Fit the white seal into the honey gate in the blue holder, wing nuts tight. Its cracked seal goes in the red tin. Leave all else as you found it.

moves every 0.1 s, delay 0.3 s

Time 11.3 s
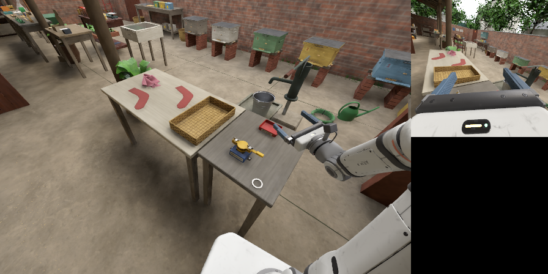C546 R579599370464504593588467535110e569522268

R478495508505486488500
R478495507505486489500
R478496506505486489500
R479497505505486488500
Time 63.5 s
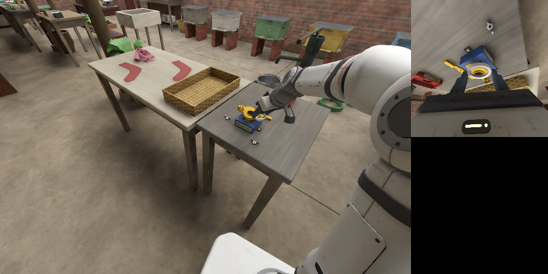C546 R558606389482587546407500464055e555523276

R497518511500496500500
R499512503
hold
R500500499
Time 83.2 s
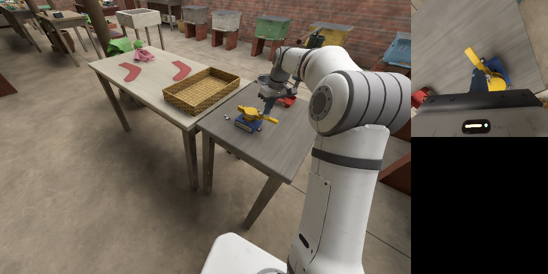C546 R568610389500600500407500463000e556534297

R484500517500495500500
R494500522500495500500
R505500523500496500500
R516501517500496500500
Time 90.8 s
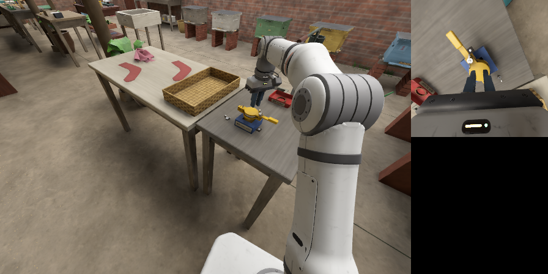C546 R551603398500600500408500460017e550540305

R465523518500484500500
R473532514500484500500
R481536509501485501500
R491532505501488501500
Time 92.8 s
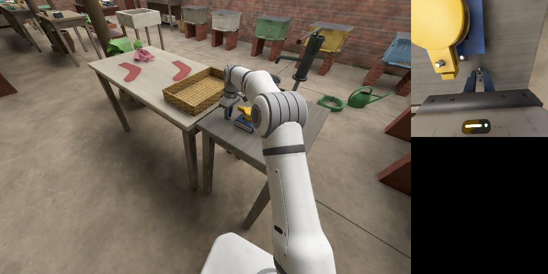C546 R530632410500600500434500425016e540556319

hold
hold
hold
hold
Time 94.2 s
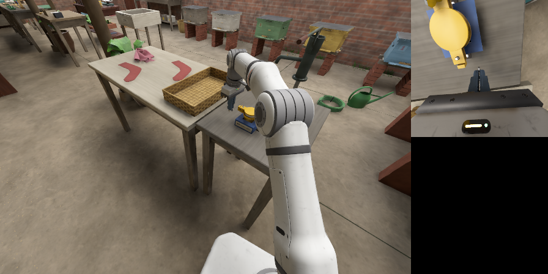C546 R533615410500600500425500434003e541553317

R522501496500507500500
R511504498
hold
hold
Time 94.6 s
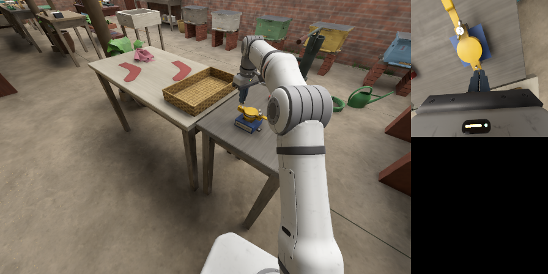C546 R545607408500600501415500447003e547549315

hold
hold
R500502500499501500500
R500505499
R500506499
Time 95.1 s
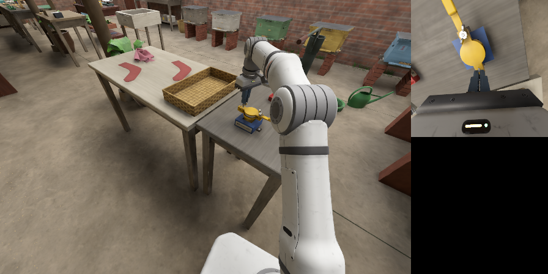C546 R546607407500600501414500448003e548549314

R500505499
R500505500
R500505500500504500500
R500503500500523500500
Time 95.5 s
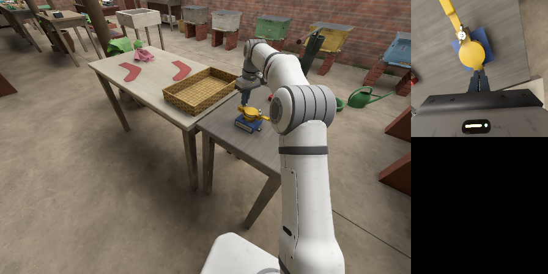C546 R547609407500600500414500449003e548549314

R500502500500540500500
R500502500500532500500
hold
hold
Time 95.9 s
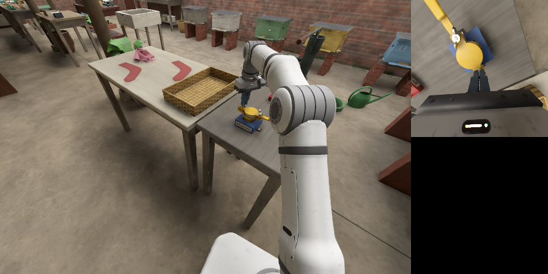C546 R546610407500600500403500477003e548549315

hold
R500502500500500500511
R500500500
R500498500
R500494500
R501490499
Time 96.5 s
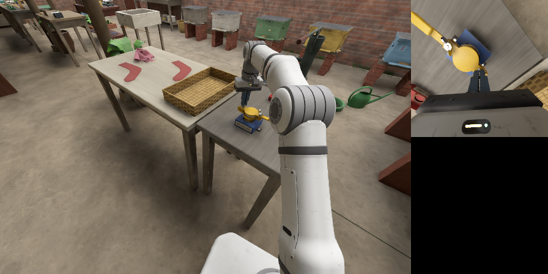C546 R546610407500600500401500488003e548549315

R504488499
R512493499
R518500499500501500487
R514507499
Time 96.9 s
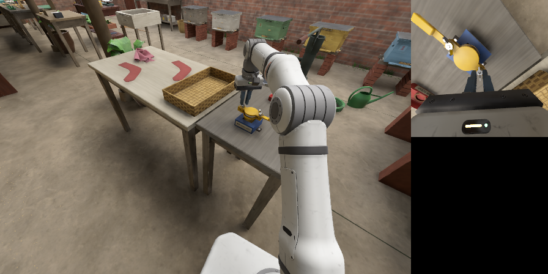C546 R546608407500600500401500488014e548549314

R505511498500500500500
R497509492500498500500
R492504486500497500500
R484500486500496500500
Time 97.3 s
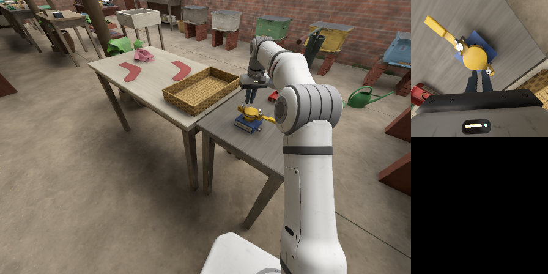C546 R552608407500600500401500489006e550548314

R479500492500495500500
R478501502500495500500
R480500511500495500500
R488501520500496500500
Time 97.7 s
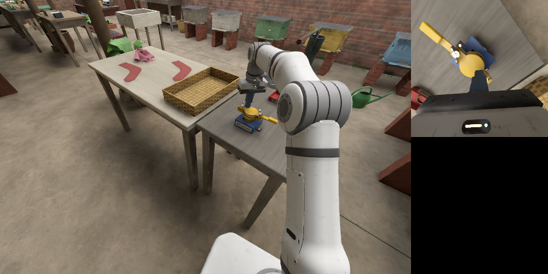C546 R549610402500600500401500485000e549544310

R498500523500496500500
R508500521500495500500
R517501515500495500500
R523500505501496500500
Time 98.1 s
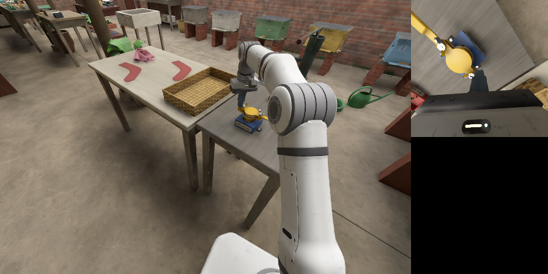C546 R541610406500600500402500478000e546548314

R525500496501496500500
R518499485500495500500
R510499479500495500500
R499499477500495500500
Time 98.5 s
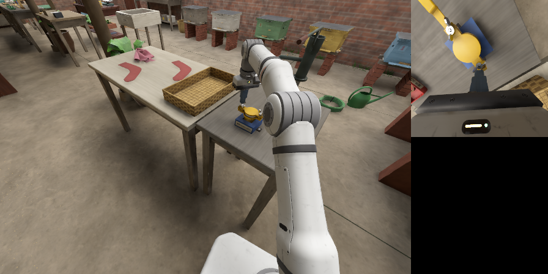C546 R547610412500600499404500472000e548555319

R488499480500496500500
R479500488500496500500
R476500497500495500500
R479500508500495500500
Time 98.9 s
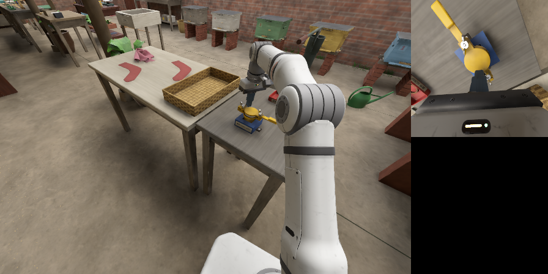C546 R550610404500600500407500464000e549545310

R485501517499495500500
R496500522500496500500
R504500523500496500500
R515500517500495500500
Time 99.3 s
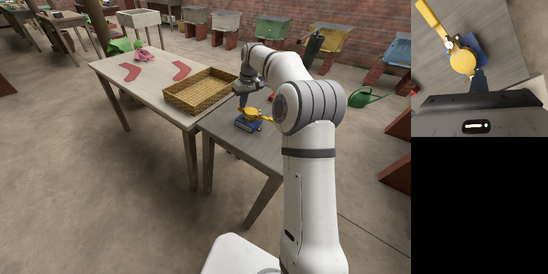C546 R542610404500600500409500458000e546547313

R522501509501495500500
R524500498501496500500
R521499488500496500500
R512499481500495500500
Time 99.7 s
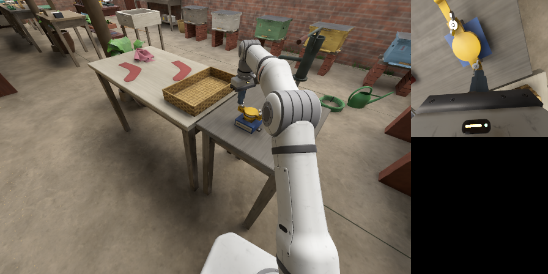C546 R545611412500600499413500452000e548555319

R504499476500495500500
R490499479500495500500
R482500485500496500500
R478500495500496500500
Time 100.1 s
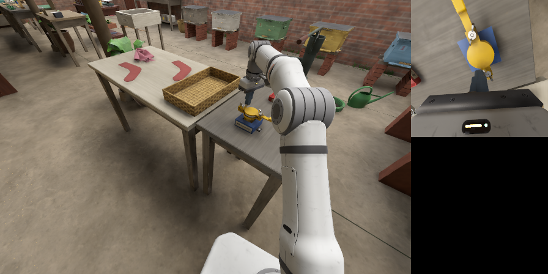C546 R551611408500600500415499447000e550550315

R477499505500495500500
R483501515500495500500
R491501521500496500500
R502501522500495500500
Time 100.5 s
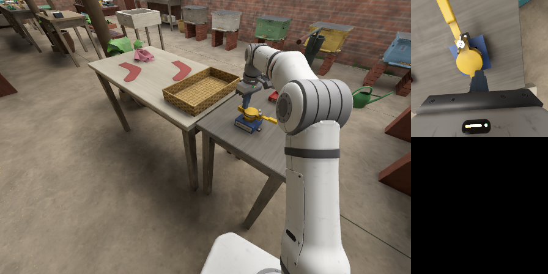C546 R546611402500600500419500441000e548544309

R512501520500495500500
R520500511500496500500
R524500503500496500500
R522499491501495500500
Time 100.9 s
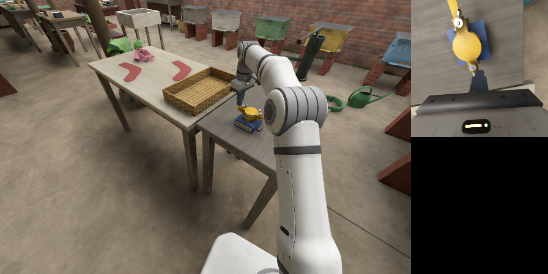C546 R542611410500600499424500435000e547554319

R516500482501495500500
R507499476500496499500
R495499477500496499500
R484499484500495500500
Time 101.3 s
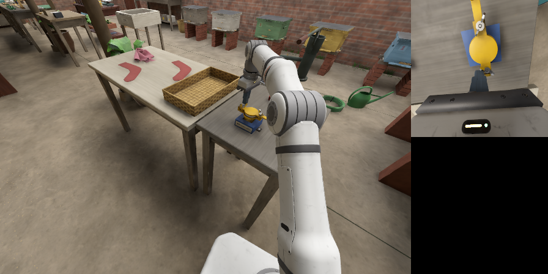C546 R551611410499600500429500430000e551550315

R478499491499495500500
R477500502499495500500
R480501512500495500500
R489501519500496500500
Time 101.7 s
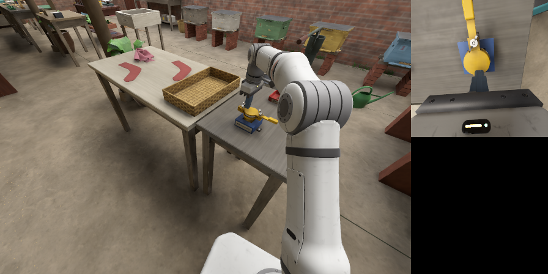C546 R549611403500600500433500426000e549544310

R498500523500496500500
R509500521500495500500
R518500515501495500500
R523501505501496500500
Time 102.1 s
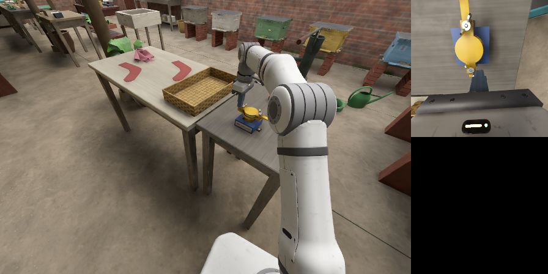C546 R541611408500600499439500421000e546551316

R524500495500496500500
R518499488500496500500
R512498486500497500500
R504494491
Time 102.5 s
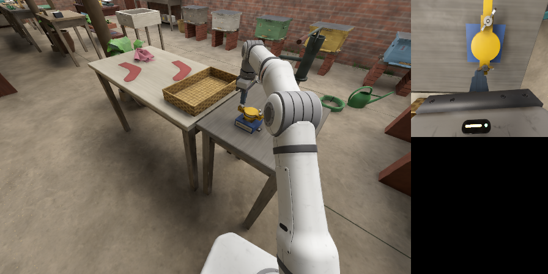C546 R548611412500600500444500417000e549554319

R500490499500499499518
R496490501
R490494499500500500500
R487497497
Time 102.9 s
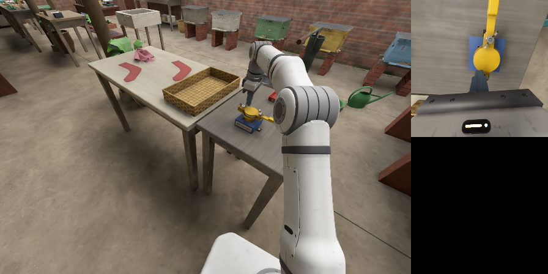C546 R552610408500600500447500415000e551550315

R487500497
R491505498
R496510499
R499509500
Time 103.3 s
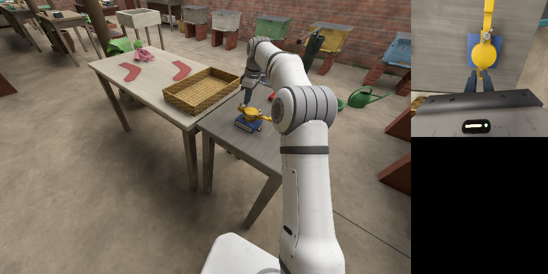C546 R549608408500600500448500415018e549549315

R500506500
hold
R500501499
R500500500
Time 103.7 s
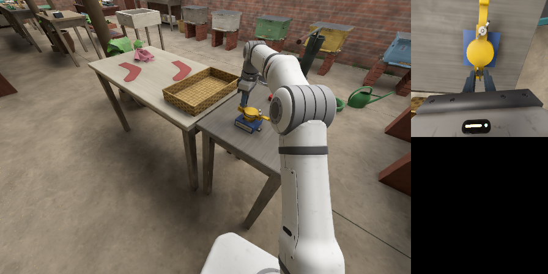C546 R546611407500600500448500415018e548549314

R500500500500500500482
hold
hold
hold
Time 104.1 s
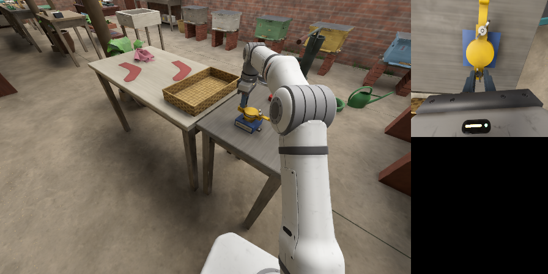C546 R546611407500600500448500415018e548549314

hold
hold
R499499499500512500500
R499499499500533500500
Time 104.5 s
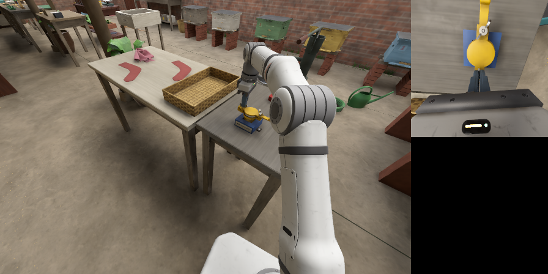C546 R547611407500600500448500415003e548549314

R499499499500548500500
R499499499500554501500
R499499499500543501500
R500499499500522500500
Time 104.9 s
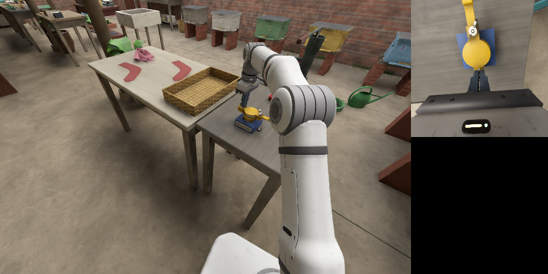C546 R546611407500600500418500443003e548549314

hold
hold
R500499500500502500518
hold
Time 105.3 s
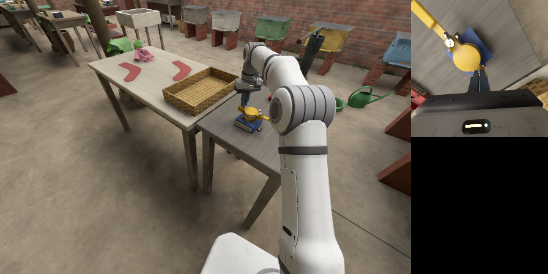C546 R546611407500600499403500477003e548549314

hold
hold
R500499499500500500520
R500492499
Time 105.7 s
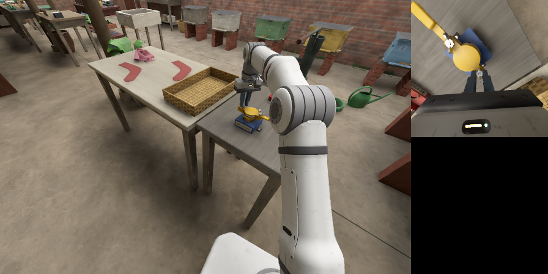C546 R546611407500600500402500478019e548549315

R500482499501500500540
R501475496505502500540
R503472491510505501540
R506471483514507501540
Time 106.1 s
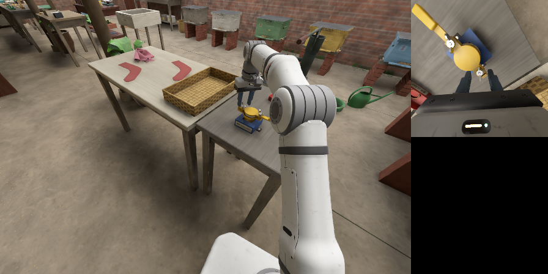C546 R546609407500600500402500479043e548549314

R508472476515508501540
R509474471515508502536
R510477469515508502500
R510480468515507501500
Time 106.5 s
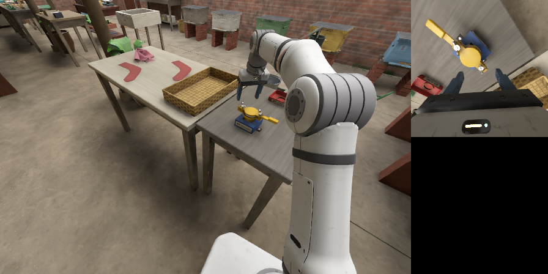C546 R548596401500598518401502488083e549534297

R509482468514507501500
R508485474512506501500
R506490481508504501500
R503496490504502500500
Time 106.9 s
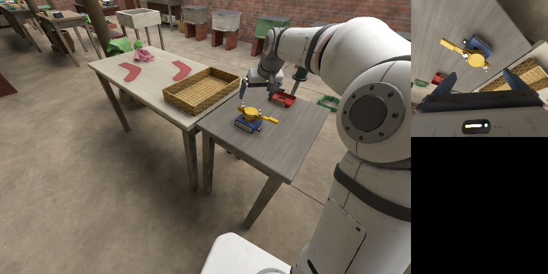C546 R553587387501592540400501500110e550521272

R502499497501501500500
hold
R500500501
hold
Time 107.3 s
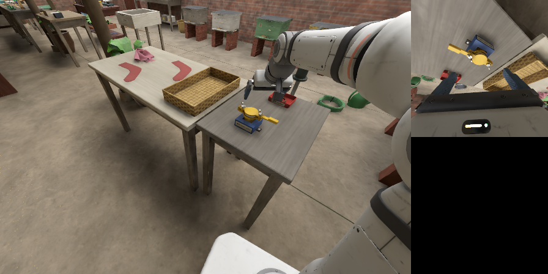C546 R554585382502588547400500504110e550518262

hold
hold
hold
hold
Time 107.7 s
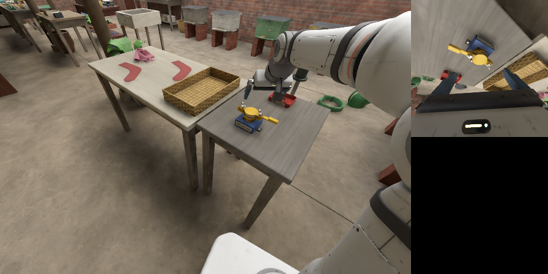C546 R554585382502588547400500504110e550518263

hold
hold
hold
hold
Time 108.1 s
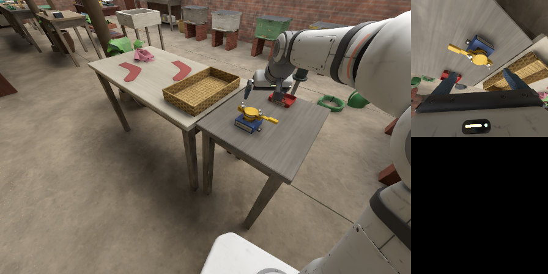C546 R554585382502588547400500504110e550518263

done
